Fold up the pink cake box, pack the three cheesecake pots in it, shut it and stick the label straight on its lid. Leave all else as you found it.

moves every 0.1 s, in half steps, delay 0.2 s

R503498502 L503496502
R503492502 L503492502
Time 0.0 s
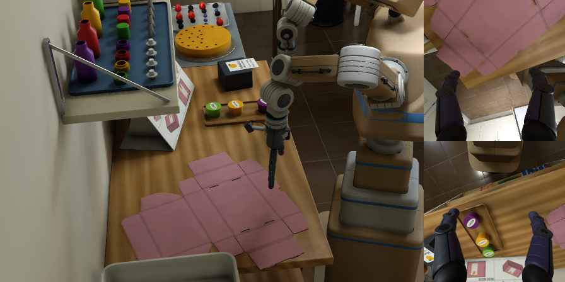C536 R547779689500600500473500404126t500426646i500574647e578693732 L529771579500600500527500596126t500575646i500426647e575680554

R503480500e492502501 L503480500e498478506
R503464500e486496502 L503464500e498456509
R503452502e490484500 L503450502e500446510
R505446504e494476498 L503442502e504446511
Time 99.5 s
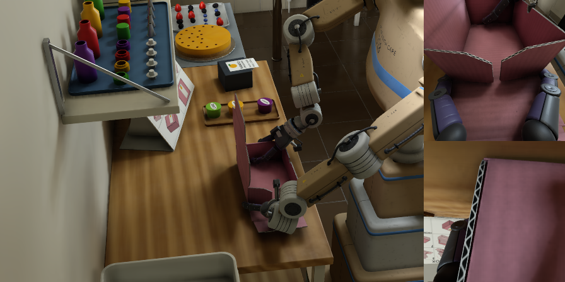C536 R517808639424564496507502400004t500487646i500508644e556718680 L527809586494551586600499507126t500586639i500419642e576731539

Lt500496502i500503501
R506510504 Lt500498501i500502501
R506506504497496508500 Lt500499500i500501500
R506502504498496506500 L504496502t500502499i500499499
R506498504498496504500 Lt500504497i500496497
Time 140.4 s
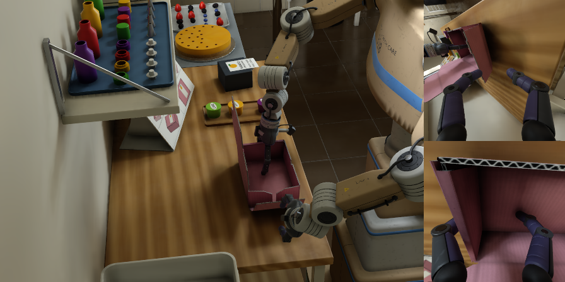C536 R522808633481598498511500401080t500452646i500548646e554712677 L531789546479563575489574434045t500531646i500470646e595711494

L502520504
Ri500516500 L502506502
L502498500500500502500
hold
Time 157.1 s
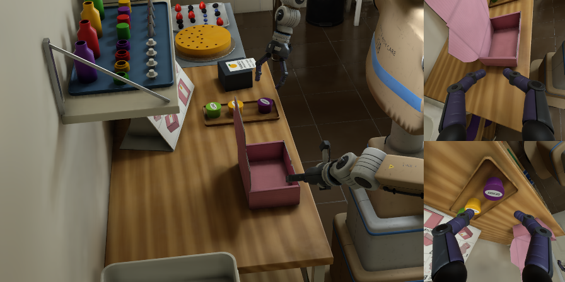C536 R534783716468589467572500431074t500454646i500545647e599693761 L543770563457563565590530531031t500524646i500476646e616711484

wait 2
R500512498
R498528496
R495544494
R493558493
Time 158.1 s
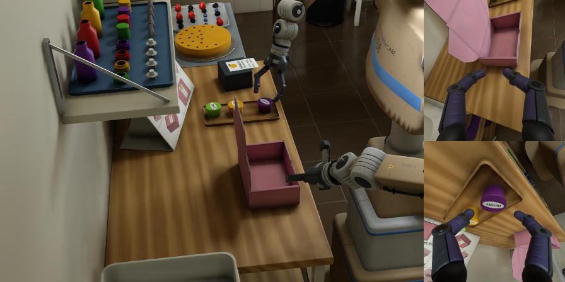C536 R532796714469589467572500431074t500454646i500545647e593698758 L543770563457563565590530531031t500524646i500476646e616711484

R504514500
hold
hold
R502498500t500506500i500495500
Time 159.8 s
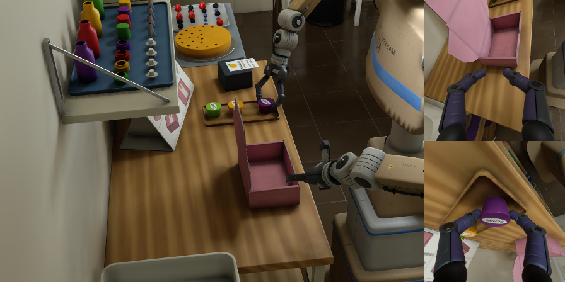C536 R532804714469589467572500431048t500468646i500533647e590702756 L543770563457563565590530530031t500524646i500476646e616710484

R504414480500496500500t500513497i500482496
R506416454500490500500
R508432428500484498500t500512497
R508456406500478498500
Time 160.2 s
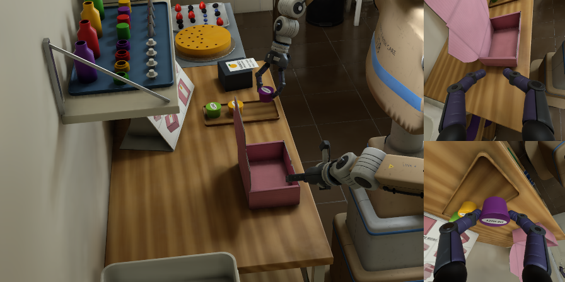C536 R533789711469589467574501432046t500469646i500532647e594696759 L543770563457563565590530530031t500524646i500476646e616710484

R509478394498476500500e442504471
R511486391498476500500e433502462
R511486389500474500500
R509488390500474500500
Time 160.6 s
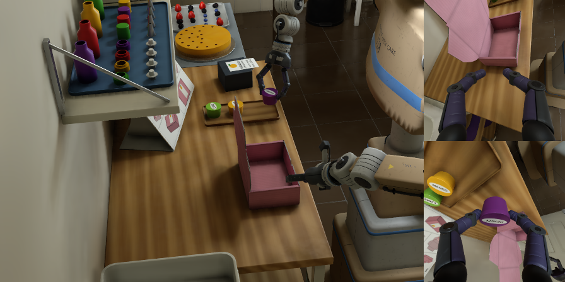C536 R534781690475589462584500445046t500469646i500532647e587695756 L543770563457563565590530530031t500524646i500476646e616711484

R505490390498476500500
R499494388498476500500
R493496393500476500500
R491496393500476500500e433502408
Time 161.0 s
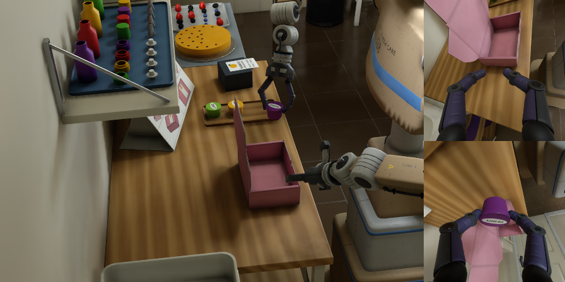C536 R536779666483589458592500462046t500469646i500532647e571697744 L543770563457563565590530530031t500524646i500476646e616710484

R487496391500478500500
R487498395500478502500
R487498391498476502500
R485500392498476500500
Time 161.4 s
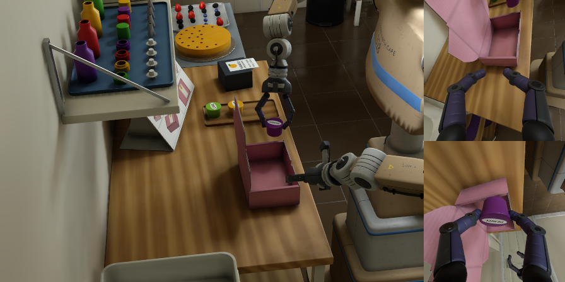C536 R533780641491589456598499479046t500469646i500532647e557698724 L543770563457563565590530530031t500524646i500476646e616710484

R485500392500478500500
R485498392500478502500
R486500397500478502500
R488516407500480502500
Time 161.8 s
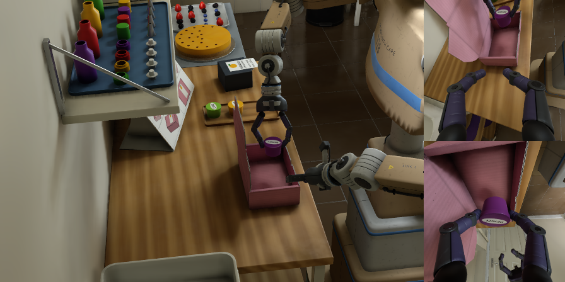C536 R530780617500589455600499497046t500469646i500532647e550699700 L543770563457563565590530531031t500524646i500476646e616710484

R490536427498486502500
R495560457498492502500
R499576488
R500572500
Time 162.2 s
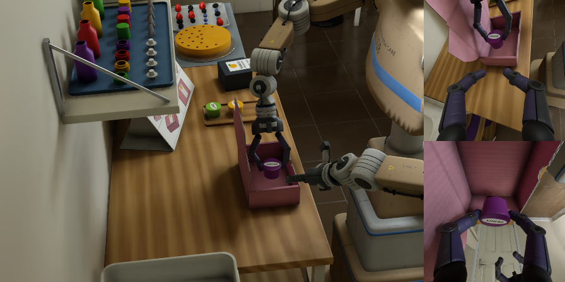C536 R527786598506589455599498511046t500469646i500532647e552701674 L543770563457563565590530531031t500524646i500476646e616710484

R502556504
R502542504
R502532504
R504516502
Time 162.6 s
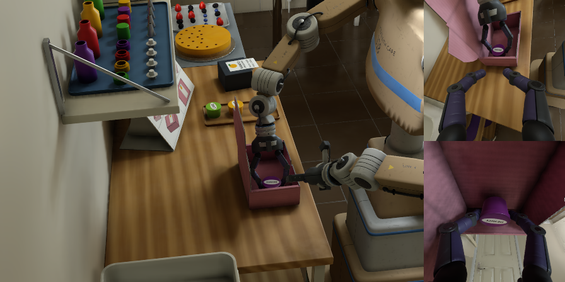C536 R527801597506589455599499512046t500469646i500532647e557711664 L543770563457563565590530531031t500524646i500476646e616710484

hold
hold
R501496506500500502500
hold
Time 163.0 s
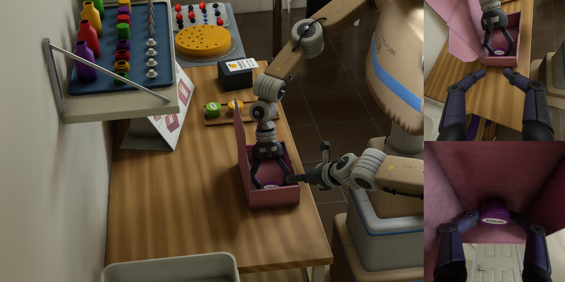C536 R527805596506589455599499511046t500470646i500532647e560714661 L543770563457563565590530531031t500524646i500476646e616710484

R504496504
Rt500509498i500486497
Rt500503499i500495499
Rt500499500i500501500
Rt500497500i500503500
Rt500495500i500505500
Rt500488500i500511500
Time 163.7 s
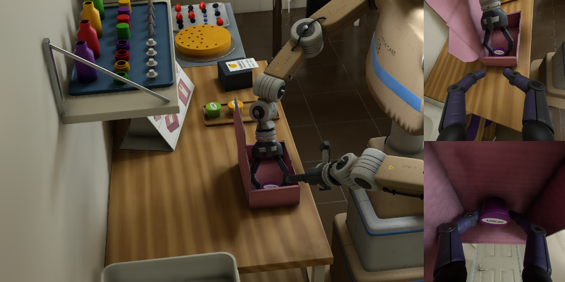C536 R526805596505589455599500511048t500468646i500533647e560714661 L543770563457563565590530531031t500524646i500476646e616710484

Rt500490500i500508500
Rt500494500
Rt500499500
hold
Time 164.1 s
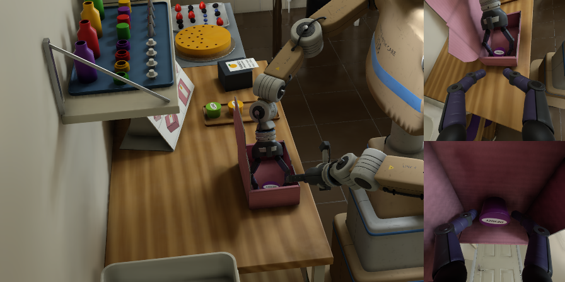C536 R526805596505589455599500511067t500458646i500542647e560714661 L543770563457563565590530531031t500524646i500476646e616710484

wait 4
R505496506
R505496508
hold
hold
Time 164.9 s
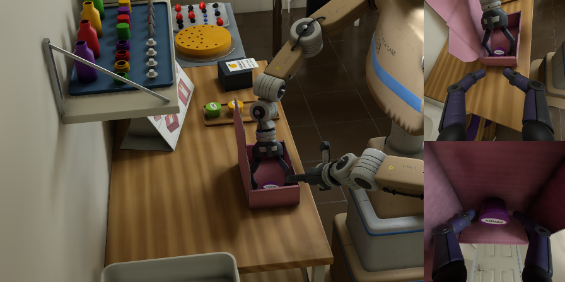C536 R527805597505589455599500511069t500457646i500543647e560714662 L543770563457563565590530531031t500524646i500476646e616710484

hold
R506478504t500498500i500502500
R506456504
R503430506t500498500i500502500
R503412510500502500500
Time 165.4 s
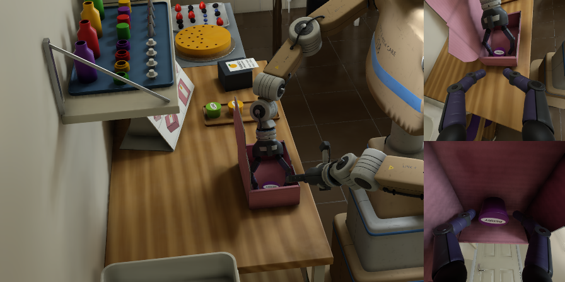C536 R527803597505589455599500511070t500457646i500543647e558713664 L543770563457562565590530531031t500524646i500476646e616711484

R501414534500506498500e469444560
R501430560500512498500
R501458586500516498500
R499482604500520498500
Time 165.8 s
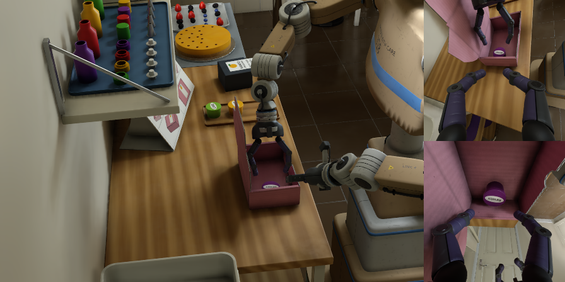C536 R527787600503589455600501509073t500455646i500545647e551702676 L543770563457562565590530531031t500524646i500476646e616711484

R499492612500522498500
R501496612500522498500
R501496612500524498500
R499494610500524498500
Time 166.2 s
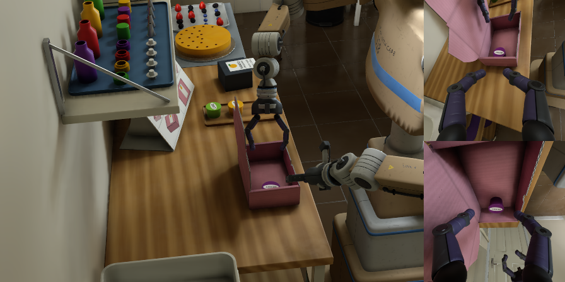C536 R526781621497589455600501494073t500455646i500545647e550700700 L543770563457562565590530530031t500524646i500476646e616711484

R499494610500522500500
R497496608500522500500e537490581
R495496610500522498500e542484578
R491496608500522498500
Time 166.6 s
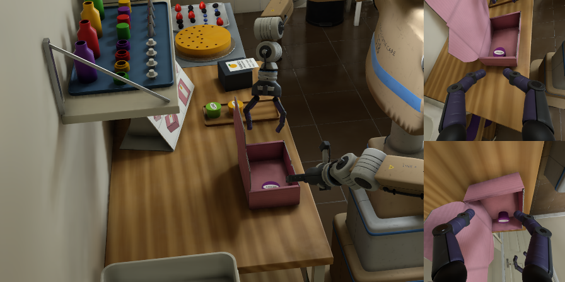C536 R525780645489589456597501476073t500455646i500545647e556699723 L543770563457562565590530531031t500524646i500476646e616710484

R485500605500522500500
R479500605500522500500
R473502604500522500500
R469504604500524500500
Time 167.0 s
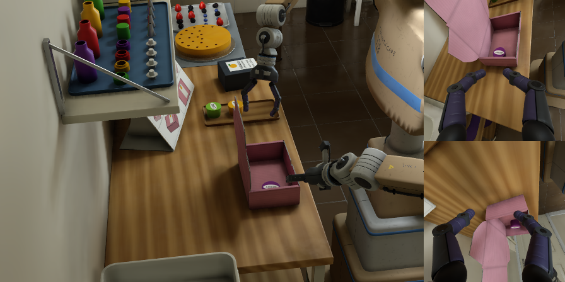C536 R522780669481589458591500459073t500455646i500545647e567697739 L543770563457563565590530530031t500524646i500476646e616711484

R468504602500524500500
R468504600500522500500
R468504598502522500500
R470504590502520500500
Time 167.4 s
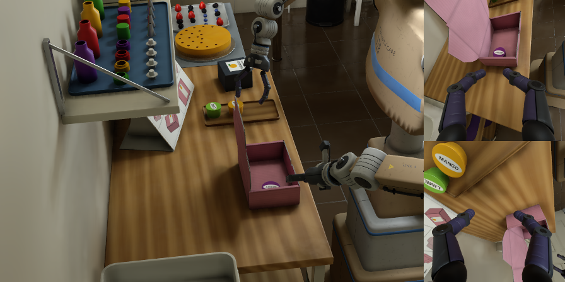C536 R515781692475589462583499444073t500455646i500545647e575697747 L543770563457563565590530530031t500524646i500476646e616711484

R478502570502516500500e504494502
R486500547500510502500
R494498522500506502500
hold
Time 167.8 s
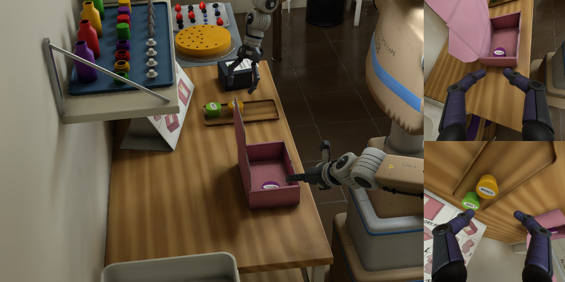C536 R509783712470589466574499433073t500455646i500545647e578696750 L543770563457563565590530530031t500524646i500476646e616711484

R500496498502500500500
hold
hold
hold
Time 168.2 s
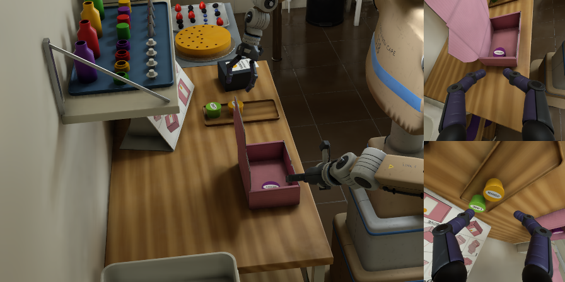C536 R508783715469589467572500431073t500455646i500545647e578696750 L543770563457563565590530530031t500524646i500476646e616711484

hold
R502496498
R500496496
R500498496
hold
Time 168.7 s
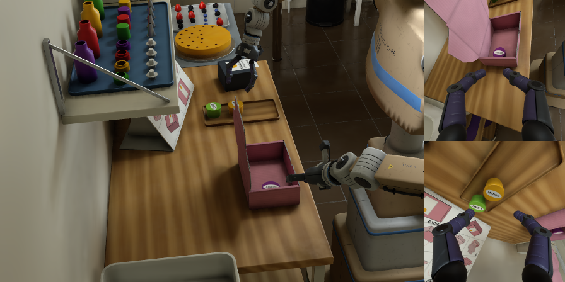C536 R507783714469589467572500431073t500455646i500545647e578696750 L543770563457563565590530530031t500524646i500476646e616711484

hold
R500510498
R498526496
R495546494
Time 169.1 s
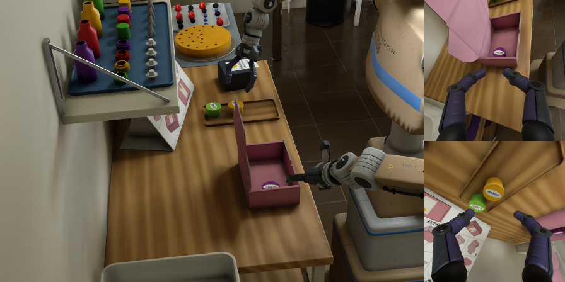C536 R507783714469589467572500431073t500455646i500545647e578696750 L543770563457563565590530530031t500524646i500476646e616711484

R493558493
R497560494
R500554496
R502540500
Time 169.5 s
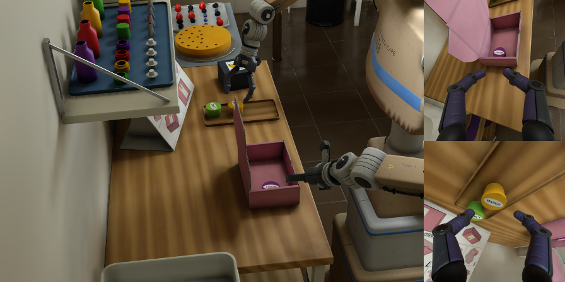C536 R505795712469589467572499431073t500455646i500545647e574701746 L543770563457563565590530531031t500524646i500476646e616711484

R502528500
R502514500
hold
hold
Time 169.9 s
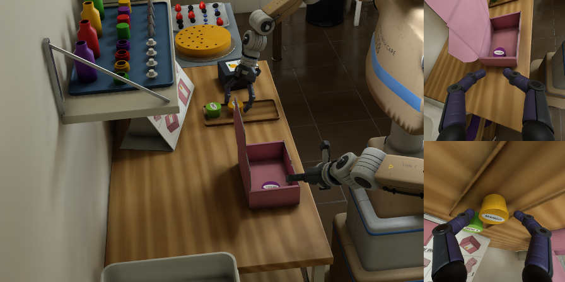C536 R505803712469589467572500431073t500455646i500545647e572707742 L543770563457563565590530530031t500524646i500476646e616711484

R504498500t500505500i500495500
hold
R502500498t500505500
Rt500505500i500495500
R502498500t500505500i500495500
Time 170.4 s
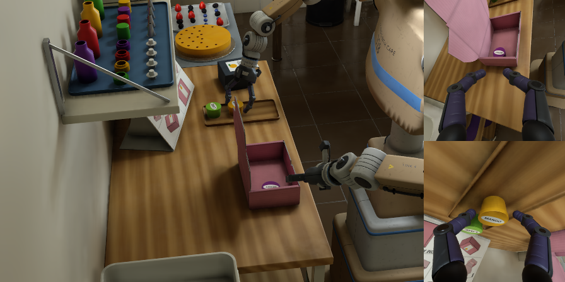C536 R505804712469589467572500431067t500458646i500542647e572707742 L543770563457563565590530530031t500524646i500476646e616711484

R502498500t500505500i500495500
Rt500505500i500495500
Rt500505500i500495500
Rt500505500i500495500
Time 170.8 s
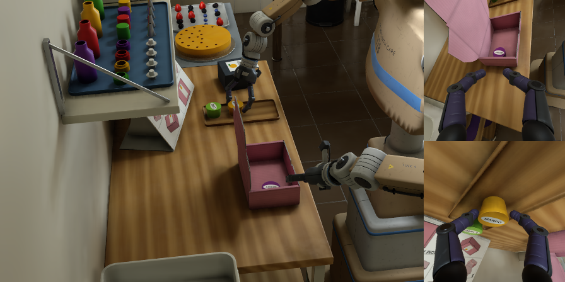C536 R505804712469589467572500431056t500464646i500536647e572708742 L543770563457563565590530530031t500524646i500476646e616711484

Rt500500501i500495500
R502494500t500503500i500495499
R502480500t500507498i500489497
R502460498t500513497i500484496
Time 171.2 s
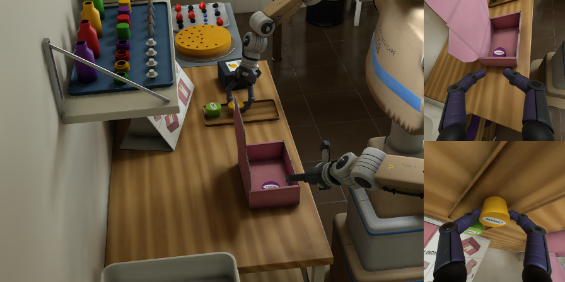C536 R505804712469589467572500431049t500467647i500533647e572708742 L543770563457563565590530530031t500524646i500476646e616711484

R505434492500498500500t500512497i500484496
R509416485500496500500t500513497i500483496
R519414461500490500500t500512497
R527430438500482500500e500464506
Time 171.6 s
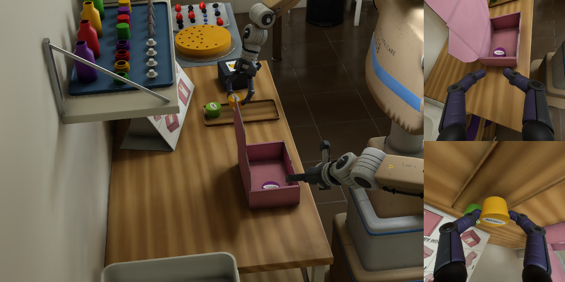C536 R506794711469589467573500431046t500469646i500531646e574703745 L543770563457563565590530530031t500524646i500476646e616711484

R533454416498476500500e485476493
R538476405498472498500
R542486401500472498500
R542488399500472500500
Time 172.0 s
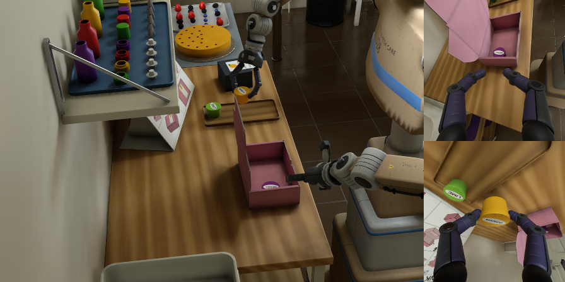C536 R512782697473589463582500442046t500469646i500532646e575696747 L543770563457563565590530531031t500524646i500476646e616710484

R540490399498472500500
R536490399498472500500
R529492396500472500500
R519494395500472500500
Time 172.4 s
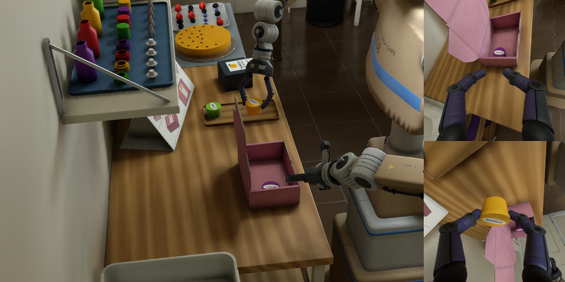C536 R520780674482589458592500461046t500469646i500532646e569696742 L543770563457563565590530530031t500524646i500476646e616710484

R513496393498472498500e448502421
R509500396500474498500e451502412
R503498394500476500500e458502406
R503498392500474502500e462502399
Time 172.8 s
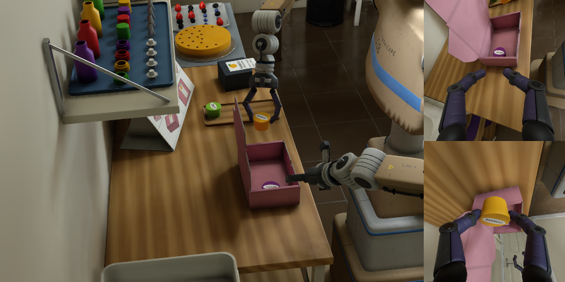C536 R524780651492589455598499481046t500469646i500532646e558697728 L543770563457563565590530531031t500524646i500476646e616711484

R503500396500474502500e472504397
R504504398498476502500e479504394
R503520410498480500500
R504540432500484502500
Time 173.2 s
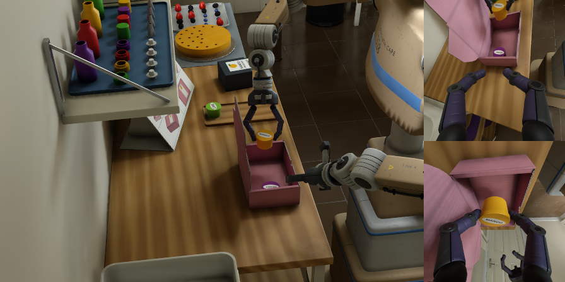C536 R525780626501589455600500501046t500469646i500532646e550698706 L543770563457563565590530531031t500524646i500476646e616710484

R503562460
R501576486500498502500
R502570500
R502554504
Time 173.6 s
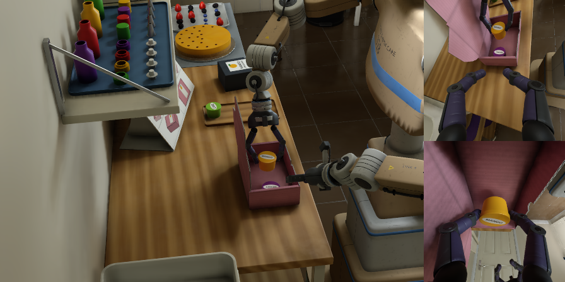C536 R525791613506589455599499511046t500469646i500532646e550703687 L543770563457563565590530531031t500524646i500476646e616710484

R504542504
R502528502
R502514502
hold
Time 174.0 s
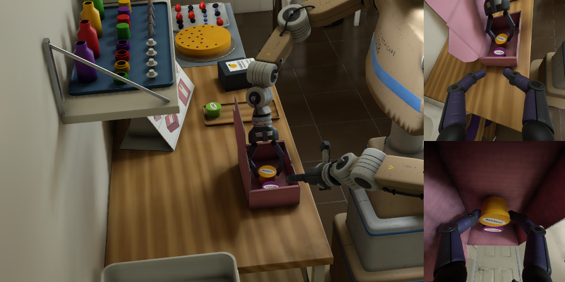C536 R525803613506589455599499511046t500469646i500532646e553711681 L543770563457563565590530531031t500524646i500476646e616711484

hold
hold
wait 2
R503498506
hold
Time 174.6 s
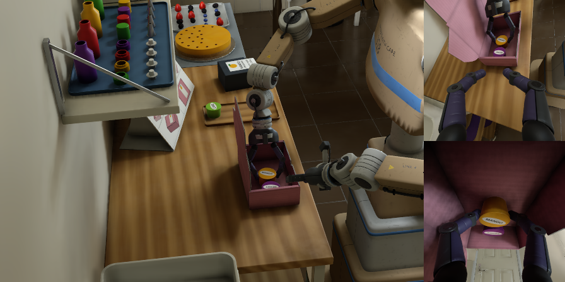C536 R525805613505589455599500511046t500469646i500532646e553713680 L543770563457563565590530531031t500524646i500476646e616711484

hold
R502498504
hold
Rt500509498i500487497
Rt500503499i500495499
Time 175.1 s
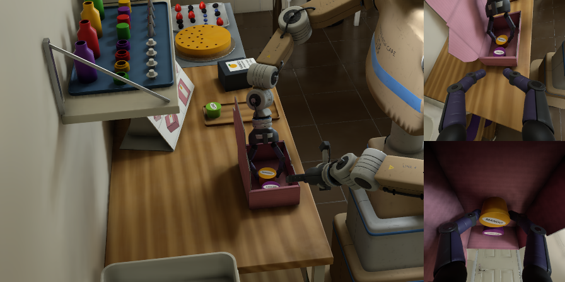C536 R525805613505589455599500511046t500469646i500532646e553713681 L543770563457563565590530531031t500524646i500476646e616711484

Rt500499500i500501500
Rt500497500i500503500
Rt500495500i500505500
Rt500488500i500511500
Rt500491500i500508500
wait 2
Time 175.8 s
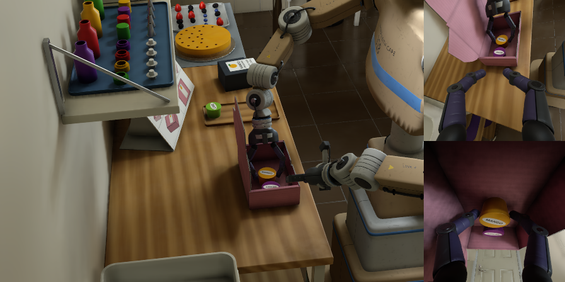C536 R525805613505589455599500511059t500462646i500537647e553713681 L543770563457563565590530531031t500524646i500476646e616711484

hold
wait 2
R504480502t500498500i500503500
R504460504
R502436504t500498500
